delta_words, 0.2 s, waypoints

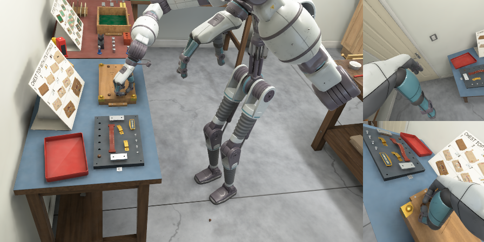R -208 1059 1465, 6 100 5, -75 8 -66, 1, tips 24 41 133, 27 71 136, 8 54 84. L 112 491 859, 0 100 0, 86 0 51, 119, tips 21 14 152, 30 -130 154, 6 -130 154. Base. Camera 1906, 6 64 77, 99 -10 0

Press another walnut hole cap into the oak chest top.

R down 2 tipaway 0 close 1t501503499i500497499m500500500 L right 0 B500500500
